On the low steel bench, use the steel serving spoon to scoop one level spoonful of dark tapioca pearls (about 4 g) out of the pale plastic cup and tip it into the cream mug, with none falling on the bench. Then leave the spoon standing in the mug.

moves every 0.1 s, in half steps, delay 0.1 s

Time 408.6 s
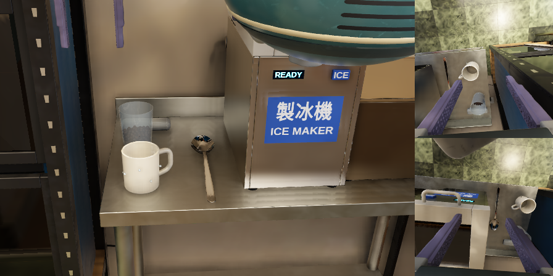C527 R526550458500600500401500490080e580502455 L454560444500600500401500490080e431508393

hold
R493486492492500507500 L509504502
R482466481482500517500 L521510506
R472448474475498526500e506508502 L536516509
R470438470473496529500e506514502 L544520511
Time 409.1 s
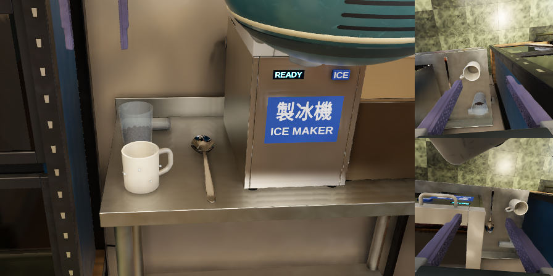C527 R524545456493599492401492490080e581502455 L456561445500600500401500490080e432508395

R473432470473496529500e502514501 L549522512
R475428471472494527500e491510498 L550522513
R476422472472492527500e490506497 L549520512
R479416472474492528500e484500498 L542516511
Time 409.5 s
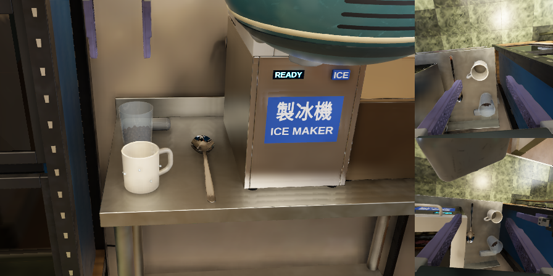C527 R518532450474593473405470490080e581504455 L466566447500600500401500490080e433511401

R487434480480494523500e488502499 L527510508
R493468490
hold
hold
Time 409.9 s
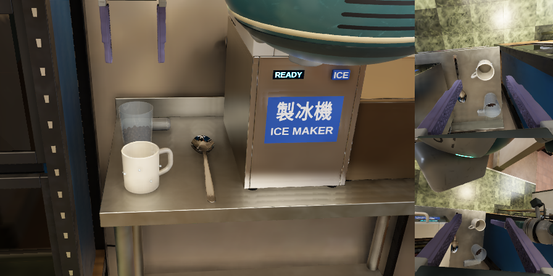C527 R516521446464585462410458491080e579505455 L471567448500600500401500490080e435513406

hold
L500500500
L499502502500502500500
L499506504502510501500
L498512509504520505500
L498520513504530508500
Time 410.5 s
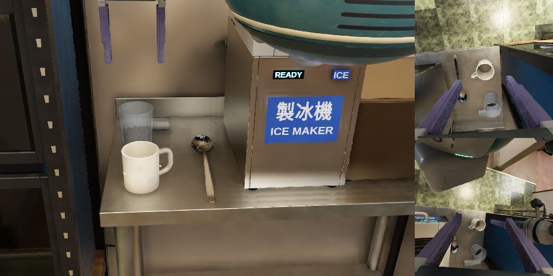C527 R516521446464585462410458491080e579504455 L471568448500600500400500492080e435513406

L494526518506538509500
L493532522508548513500
L494536525508558516500
L498540529508568519500e510528513
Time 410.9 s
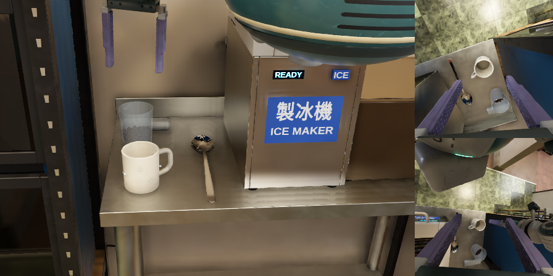C527 R516521446464585462410458491080e579504455 L470573452494600505402493517080e436515408

L498542529507576520500e512532511
L501544531508582523500e512528511
L506542532505588526500e513528512
L513542532505592529500e514532511
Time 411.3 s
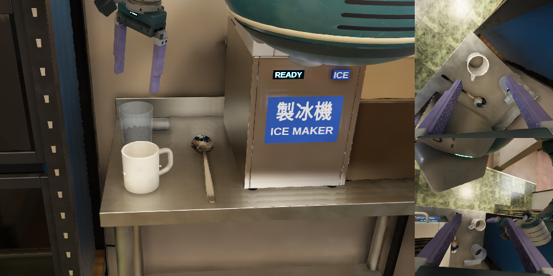C527 R516521446464585462410458491080e579504455 L469581458485598515425479562080e438520410

L519544532504596531500e516534509
L523542530505598534500e516536505
L529538527504600538500e518540503
L536534525504598538500e519538502
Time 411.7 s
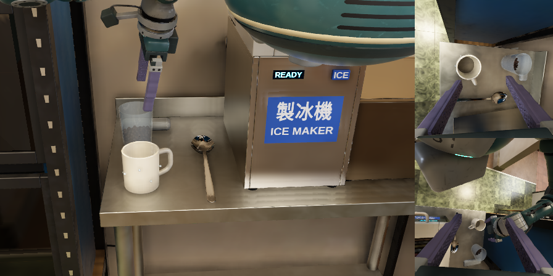C527 R516521446464585462410458491080e579504455 L473590464479593530484466593080e441527413

L542530521505594539500e519536502
L544526518505592539500e518534499
L548522513505588539500e518536496
L547518511507578538500e518532493
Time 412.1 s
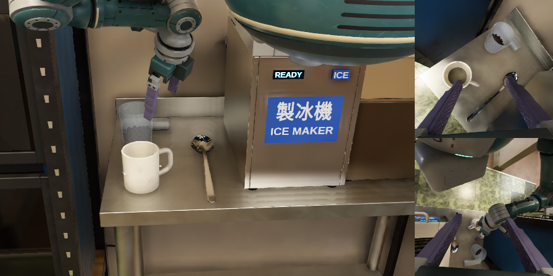C527 R516521446464585462410458491080e579504455 L481596469481586547554469579080e445534413

L548514506508570536500e518530493
L548510503507564533500e515526494
L542508501508556529500e513522492
L537504501508546526500e510518493
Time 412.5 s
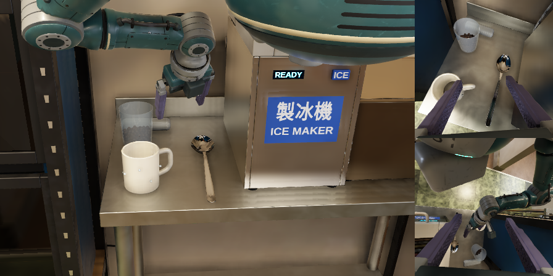C527 R516521446464585462410458491080e579504455 L490599470487579559590485540080e449541412

L528502499507536520500e509514494
L523502500505526514500e505510496
L513500500503516510500e502506497
L507500500502508504500
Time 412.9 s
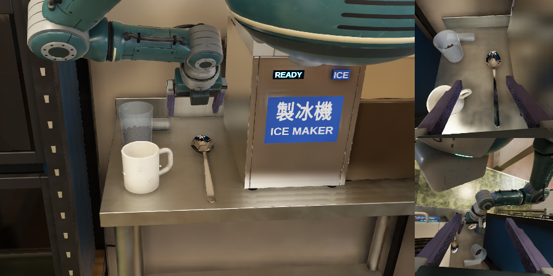C527 R516521446464585462410458491080e579504455 L497600470492575566599498514080e450544411

hold
hold
hold
hold
R500506500e500506500 L500506500e500506500
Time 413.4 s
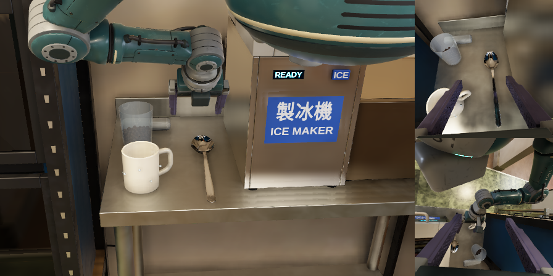C527 R516521446464585462410458491080e579504455 L497600470493574567599500510080e451544411

R500518500e500518500 L500518500e500518500
R500534500e500534500 L500534500e500534500
R500546500e500546500 L500546500e500544500
R500558500e502556501 L500556500e503550500
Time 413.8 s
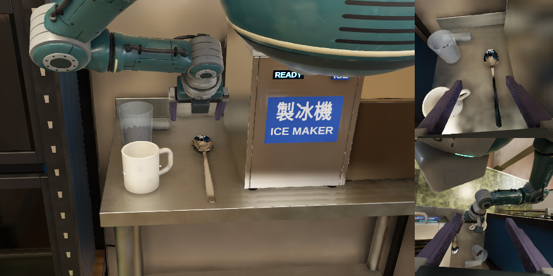C527 R516526446464585462410458491080e579508455 L497605470493574567599500510080e451547410

R500552500e502550501 L500552500e501548498
R501548498e502548501 L500550500e501546498
R500542500e500542500 L500542500e500542500
R500544500e500544500 L498544499e500544500
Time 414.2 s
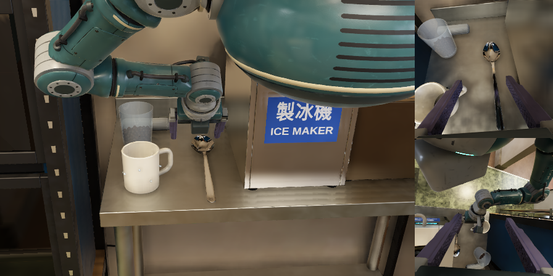C527 R516536446464585462410458491080e579518455 L497615470493574567599500510080e451557410

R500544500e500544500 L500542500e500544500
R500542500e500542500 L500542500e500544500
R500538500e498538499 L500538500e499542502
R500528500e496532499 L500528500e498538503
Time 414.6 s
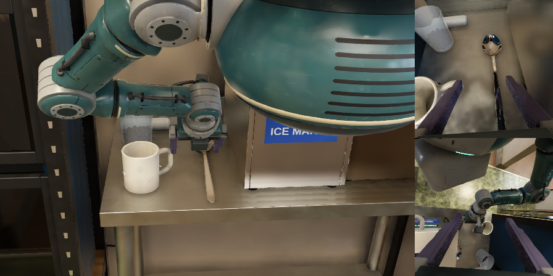C527 R516545446464585462410458491080e579527455 L497624470493574567599500510080e451566410

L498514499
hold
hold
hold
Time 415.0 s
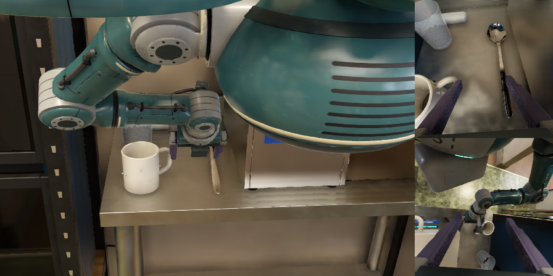C527 R516547446464585462410458490080e579531455 L497626470493574567599500510080e451571411

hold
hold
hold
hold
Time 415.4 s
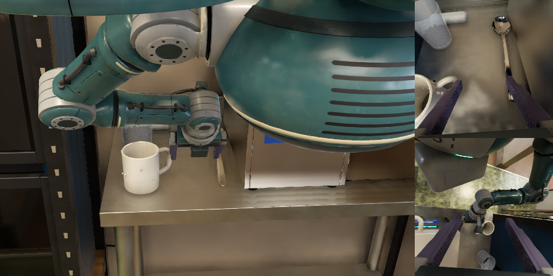C527 R516547446464585462410458491080e579531455 L497627470493574567599500510080e451571410

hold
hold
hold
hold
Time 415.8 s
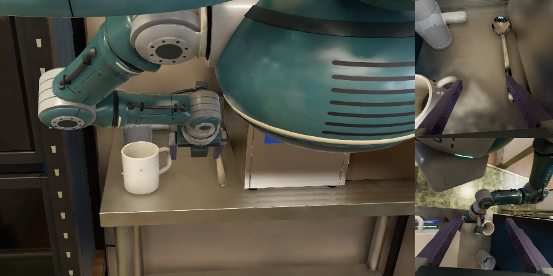C527 R516547446464585462410458491080e579531455 L497627470493574567599500510080e451571410

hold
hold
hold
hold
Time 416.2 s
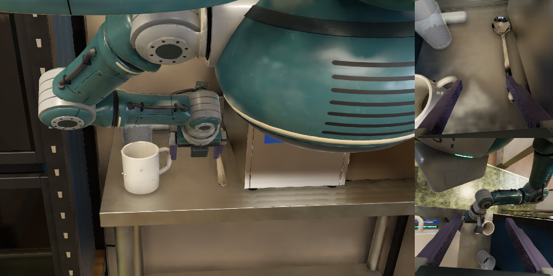C527 R516547446464585462410458491080e579531455 L497627470493574567599500510080e451571410

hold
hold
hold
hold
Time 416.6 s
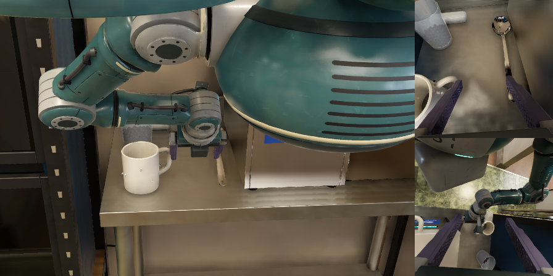C527 R516547446464585462410458491080e579531455 L497627470493574567599500510080e451571410

L512506524512500501460
L523508545526502502500
L532512557535504504500
L531512556536504502500
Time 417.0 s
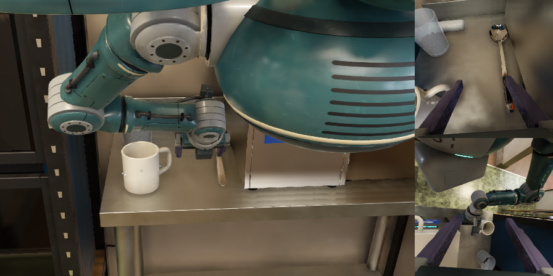C527 R516547446464585462410458491080e579531455 L500628476493566575600500510073e453573411

L532516557536504502500
L531518556536504502500
L529520552533504503500
L525522544526504502500
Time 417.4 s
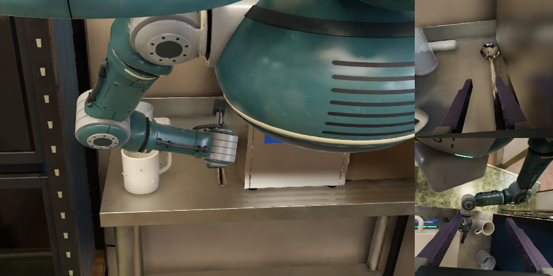C527 R516547446464585462410458491080e579531455 L506631487494546589600500507040e463579413

L521524536520504503500
L515526529516502502500
L509526522510502500500
L504524515506500499500
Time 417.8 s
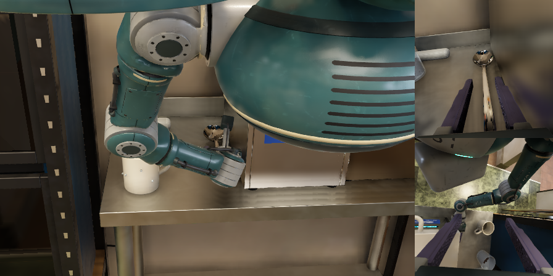C527 R516547446464585462410458491080e579531455 L510636494495533594600500506040e473584414

L501516508
L502508501
hold
hold
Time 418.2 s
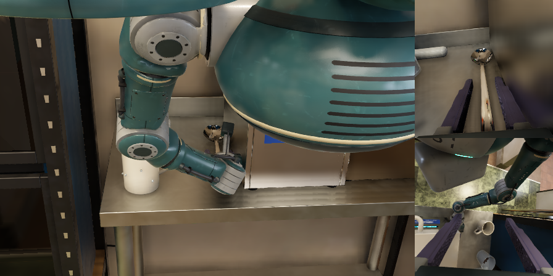C527 R516547446464585462410458491080e579531455 L511639496495531595600500505040e478585415

hold
hold
hold
L500498500500500500460
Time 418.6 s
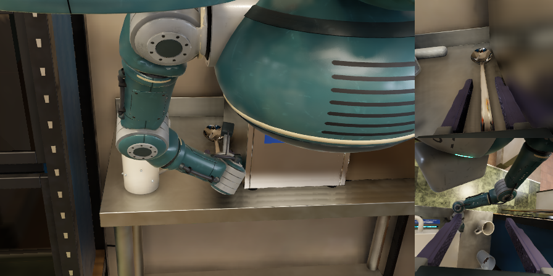C527 R516547446464585462410458491080e579531455 L511639496495531595600500505040e478585415

hold
L500498500
hold
hold
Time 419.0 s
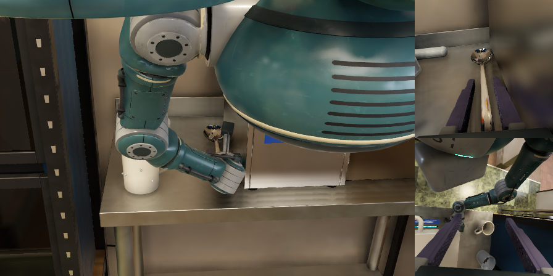C527 R516547446464585462410458491080e579531455 L511638496495531595600500505028e478585414

hold
hold
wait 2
R500496500 L502496501
R500486500e500484500 L502484501e500484503
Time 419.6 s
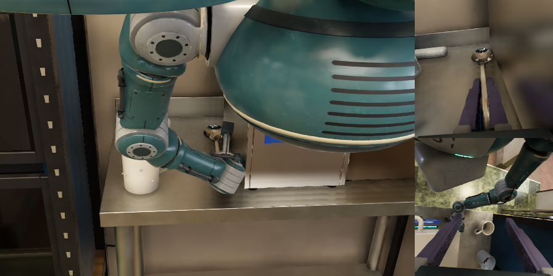C527 R516547446464585462410458491080e579531455 L510638496495531595600500505011e478585414

R500470500e502468501 L502468501e500466503
R502454501e500454500 L500452500e499454502
R502444501e498446499 L500442500e493452500
R500444500e498446499 L500442500e493452500
